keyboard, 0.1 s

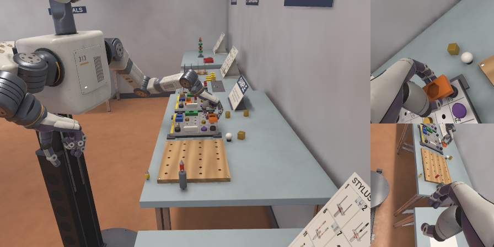R -318 335 622, 0 100 1, 55 -1 84, 39, tips 15 20 124, 24 74 126, 6 74 125, -10 40 66, -22 39 59. L 106 517 1299, 1 100 0, -100 1 -5, 35, tips 15 -23 124, 24 -72 125, 6 -72 125, -10 -43 56, -22 -41 51. Base. Camera 589, -2 39 92, 100 5 0

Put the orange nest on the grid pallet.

L> a22 f1 w9 e1 x15
